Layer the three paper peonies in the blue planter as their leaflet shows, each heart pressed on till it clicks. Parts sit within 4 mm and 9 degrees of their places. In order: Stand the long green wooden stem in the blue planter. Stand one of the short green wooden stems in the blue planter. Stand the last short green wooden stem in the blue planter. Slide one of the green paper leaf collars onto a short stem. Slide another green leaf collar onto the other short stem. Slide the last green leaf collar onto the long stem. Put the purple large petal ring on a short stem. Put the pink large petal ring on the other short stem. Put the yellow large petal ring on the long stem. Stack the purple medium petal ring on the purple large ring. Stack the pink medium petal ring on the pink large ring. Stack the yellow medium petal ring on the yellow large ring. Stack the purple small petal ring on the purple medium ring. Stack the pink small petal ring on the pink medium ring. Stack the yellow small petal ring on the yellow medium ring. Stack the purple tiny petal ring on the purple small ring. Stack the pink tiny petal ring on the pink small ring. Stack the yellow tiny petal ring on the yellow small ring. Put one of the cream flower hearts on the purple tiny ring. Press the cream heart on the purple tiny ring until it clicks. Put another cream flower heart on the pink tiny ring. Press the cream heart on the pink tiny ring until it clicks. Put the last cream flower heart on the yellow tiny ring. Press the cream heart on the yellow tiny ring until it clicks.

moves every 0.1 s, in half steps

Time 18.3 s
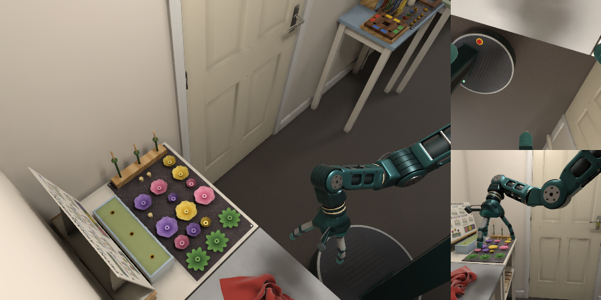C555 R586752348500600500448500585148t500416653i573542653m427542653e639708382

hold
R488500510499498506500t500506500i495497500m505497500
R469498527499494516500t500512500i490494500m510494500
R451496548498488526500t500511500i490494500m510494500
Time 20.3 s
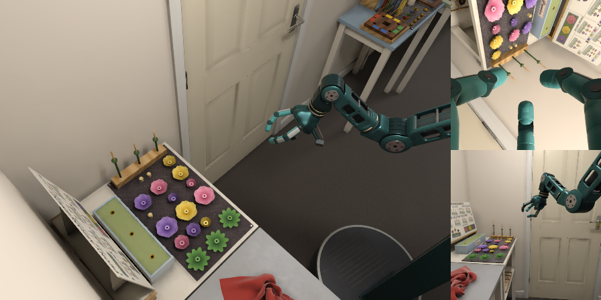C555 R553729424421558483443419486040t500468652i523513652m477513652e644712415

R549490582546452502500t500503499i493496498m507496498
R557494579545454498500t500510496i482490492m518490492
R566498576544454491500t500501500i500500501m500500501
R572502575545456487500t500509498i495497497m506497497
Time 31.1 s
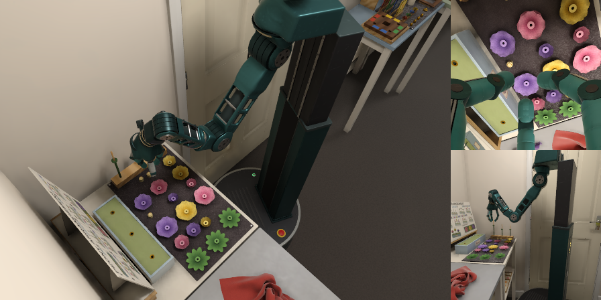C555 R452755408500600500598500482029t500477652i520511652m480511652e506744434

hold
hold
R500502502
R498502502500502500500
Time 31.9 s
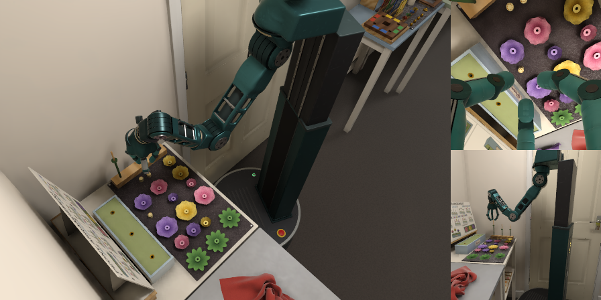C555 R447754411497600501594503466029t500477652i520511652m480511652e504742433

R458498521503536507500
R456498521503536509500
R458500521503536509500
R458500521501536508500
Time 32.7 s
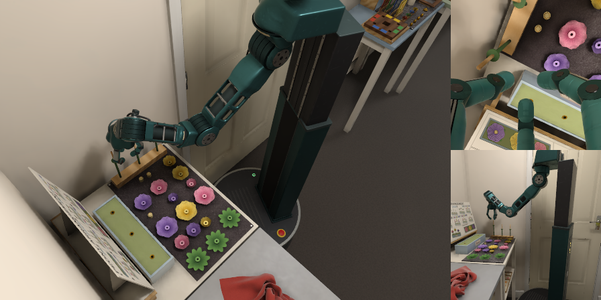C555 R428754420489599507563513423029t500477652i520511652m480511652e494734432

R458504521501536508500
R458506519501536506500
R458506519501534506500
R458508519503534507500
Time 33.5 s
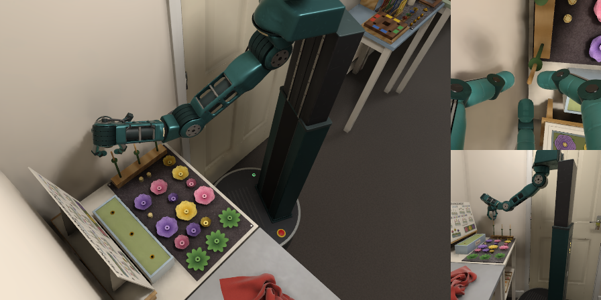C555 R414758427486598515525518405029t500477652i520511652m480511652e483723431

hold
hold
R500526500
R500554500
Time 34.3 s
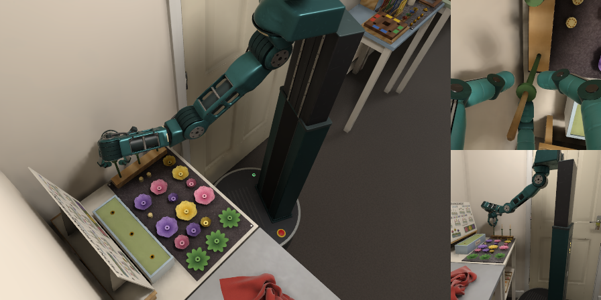C555 R414776427485598515525518405029t500477652i520511652m480511652e485727433

R500534498
R500512500
hold
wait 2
Rt500503500i498499500m502499500
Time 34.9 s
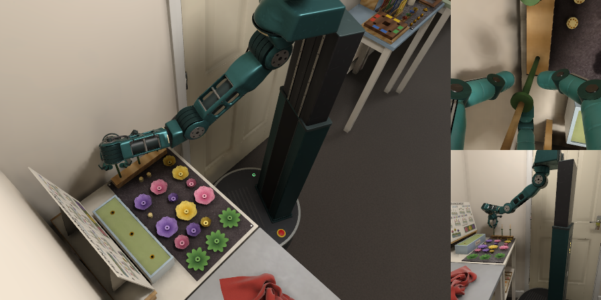C555 R414780427485598514525518405029t500477652i520511652m480511652e486727433

Rt500505500i496498500m504498500
Rt500505500
Rt500505500i496498500m504498500
R500500500t500505500i496498500m504498500
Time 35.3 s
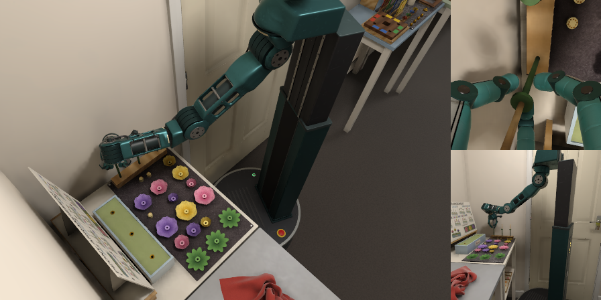C555 R414780427485598514525518405020t500483653i516509652m484509652e486727433

Rt500505500i496498500m504498500
Rt500505500i496497500m504497500
Rt500505500i496497500m504497500
Rt500505500i495497500m505497500
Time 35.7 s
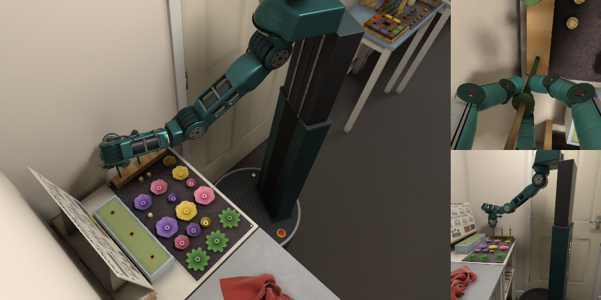C555 R414780427485598514525518405007t500490653i511506653m489506653e486727433

Rt500505500i495497500m505497500
Rt500501499i498499499m502499499
Rt500504497i494497496m506496496
Rt500507495i490494493m510494493
Rt500508496i488493493m512493493
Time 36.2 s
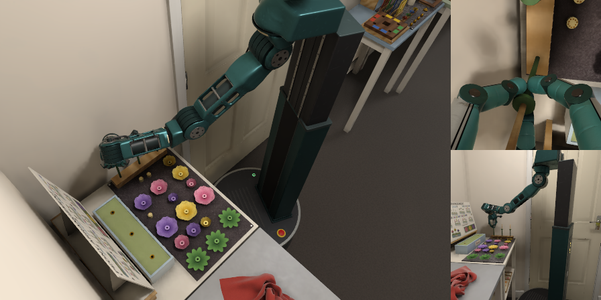C555 R414780427485598514525518405004t500492652i509505652m490505652e486727433

R500496500
R500478500
R500454500
R500434500
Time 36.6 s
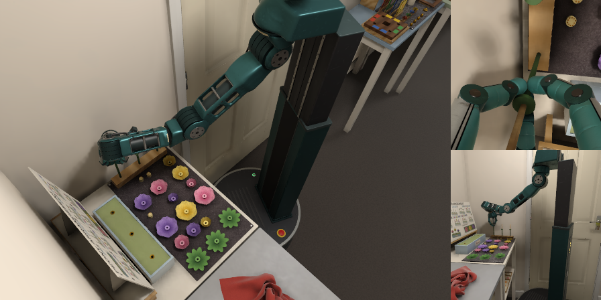C555 R414774427485598514525518405003t500492652i509505652m491505652e486727433

R503426496500496500500
R511436471500486498500
R524454445500474498500
R532472422500468498500
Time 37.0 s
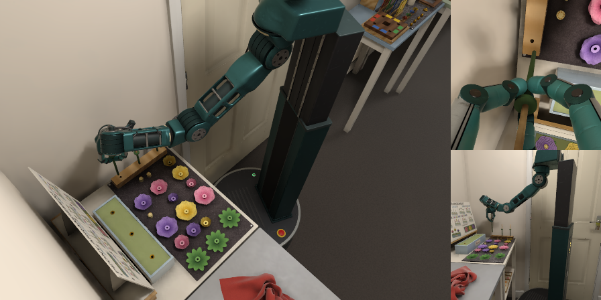C555 R417762419484598512537517409003t500492652i509505652m491505652e487726430

R537484413499464496500
R538490409499464496500
R538494409499464496500
R538496409497462495500
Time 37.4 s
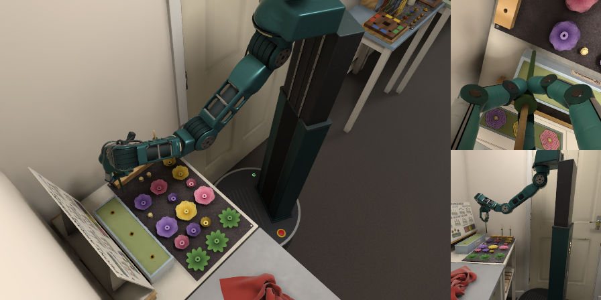C555 R425760400484598507561515422003t500492652i509505652m491505652e493727423

R538496409496462497500
R536496409496464497500
R538498409499464496500
R538500409499464496500
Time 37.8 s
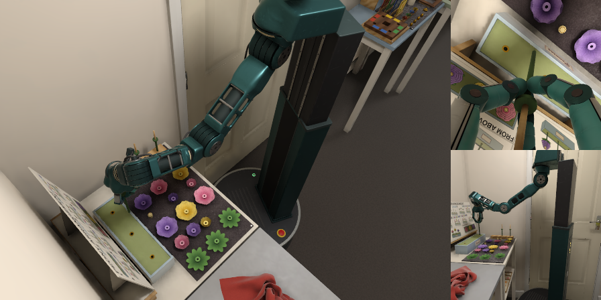C555 R433759380486599502580513441003t500492652i509505652m491505652e498726415

R536502411496466497500
R529506426496470497500
R524508443498476498500
R513506470498486500500
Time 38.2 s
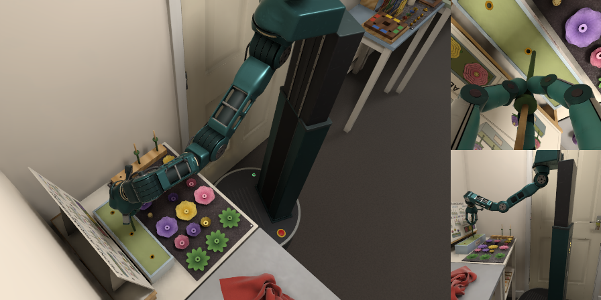C555 R439760365488599498590511458003t500493652i509505652m491505652e501723409

R504502490t500506497i488495493m512494493
R500500500498500500500
R500500502i488495493m512494493
R498500502i488495493
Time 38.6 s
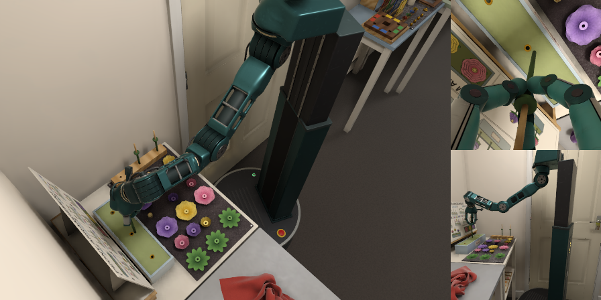C555 R439760365487599497590510459003t500492652i509505652m491505652e502723409

R492504501i488495493m512494493
R484508501i488495493m512494493
R481512503i488495493m512494493
R484514501i488495493m512494493
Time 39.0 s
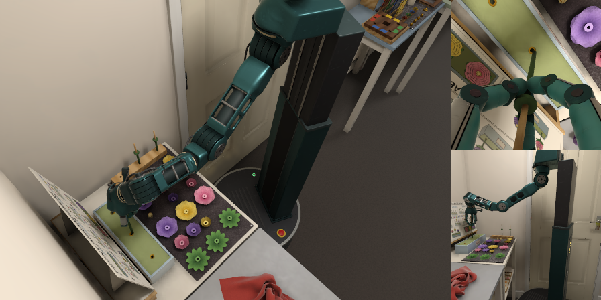C555 R437762365488599497590510459003t500492652i509505652m491505652e500722409

R490512500i488495494m512494493
R498510500i488495494m512494493
R500510500i488495494m512494493
R502512500t500505497i488495493m512494492
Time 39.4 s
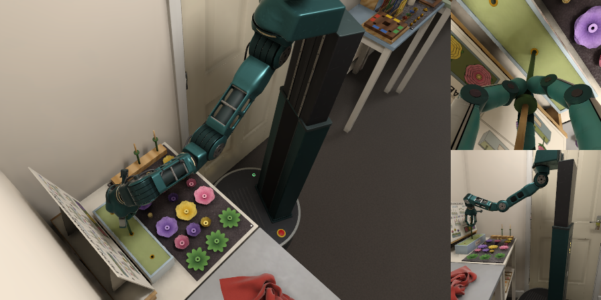C555 R436765365488599497590510459003t500492652i509505652m491505652e500722410

R500510502i488495493m513494492
Ri488495493m512495493
R500500500i488495493m512495493
Ri488495493m512495493
Ri488495493m512495493
Ri488496493m512495493
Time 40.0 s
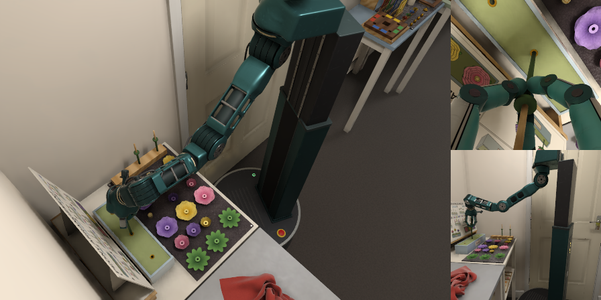C555 R436766365488599497590510458003t500492651i509505652m491505652e500722410

R498506502i488496493m512495493
R496516501498500498500i488496494m512495494
R496530501499500496500t500505498i488496494m512495493
R498540502i488496494m512495493
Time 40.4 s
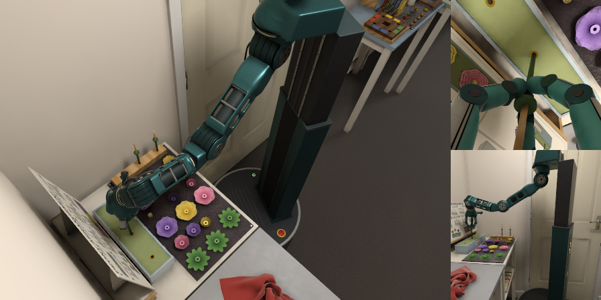C555 R435769365489599497591509458003t500492651i509505652m491505652e499722410

R500540502i488495494m513495493
R500530500i488495493m513495493
R500516500i487495493m512495493
Ri487495493m512495493
